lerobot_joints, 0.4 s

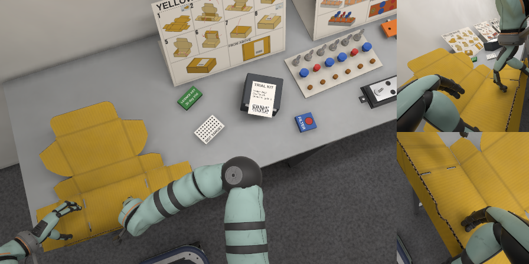R joints 93 43 -100 118 84 -70 110, 376 -47 879, -38 -2 -93, 90 22 -37, 67, tips 13 0 105, 18 80 105, 3 78 105. L joints 20 13 3 123 91 -112 37, 418 118 950, -11 -47 -88, -80 56 -20, 70, tips 13 2 105, 18 -81 105, 4 -81 105. Torso joints 261. Base. Camera 281 -213 1932, 26 -9 -96, -34 -94 0
{"right_j1.pos": 92.9, "right_j2.pos": 43.5, "right_j3.pos": -99.9, "right_j4.pos": 117.8, "right_j5.pos": 83.7, "right_j6.pos": -70.0, "right_j7.pos": 109.7, "right_grip.pos": 83, "right_thumb_x.pos": 13.2, "right_thumb_y.pos": -0.3, "right_thumb_z.pos": 105.2, "right_index_x.pos": 17.6, "right_index_y.pos": 80.1, "right_index_z.pos": 105.4, "right_middle_x.pos": 3.5, "right_middle_y.pos": 77.5, "right_middle_z.pos": 105.3, "left_j1.pos": 19.7, "left_j2.pos": 13.3, "left_j3.pos": 2.9, "left_j4.pos": 122.5, "left_j5.pos": 91.5, "left_j6.pos": -111.5, "left_j7.pos": 36.9, "left_grip.pos": 87, "left_thumb_x.pos": 12.7, "left_thumb_y.pos": 1.8, "left_thumb_z.pos": 104.6, "left_index_x.pos": 17.6, "left_index_y.pos": -80.5, "left_index_z.pos": 105.4, "left_middle_x.pos": 3.5, "left_middle_y.pos": -80.8, "left_middle_z.pos": 105.4, "t1.pos": 261.3, "forward.pos": 0.0, "left.pos": 0.0, "turn_left.pos": 0.0}

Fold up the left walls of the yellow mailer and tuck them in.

{"right_j1.pos": 92.2, "right_j2.pos": 43.0, "right_j3.pos": -100.3, "right_j4.pos": 116.6, "right_j5.pos": 84.7, "right_j6.pos": -69.4, "right_j7.pos": 108.3, "right_grip.pos": 74, "right_thumb_x.pos": 12.8, "right_thumb_y.pos": 2.4, "right_thumb_z.pos": 105.5, "right_index_x.pos": 17.6, "right_index_y.pos": 76.3, "right_index_z.pos": 105.7, "right_middle_x.pos": 3.5, "right_middle_y.pos": 75.4, "right_middle_z.pos": 104.4, "left_j1.pos": -2.5, "left_j2.pos": 12.5, "left_j3.pos": 7.5, "left_j4.pos": 131.2, "left_j5.pos": 81.5, "left_j6.pos": -78.6, "left_j7.pos": 44.4, "left_grip.pos": 87, "left_thumb_x.pos": 12.7, "left_thumb_y.pos": 1.7, "left_thumb_z.pos": 104.6, "left_index_x.pos": 17.6, "left_index_y.pos": -80.5, "left_index_z.pos": 105.4, "left_middle_x.pos": 3.5, "left_middle_y.pos": -80.6, "left_middle_z.pos": 105.4, "t1.pos": 260.1, "forward.pos": 0.0, "left.pos": 0.1, "turn_left.pos": 0.0}
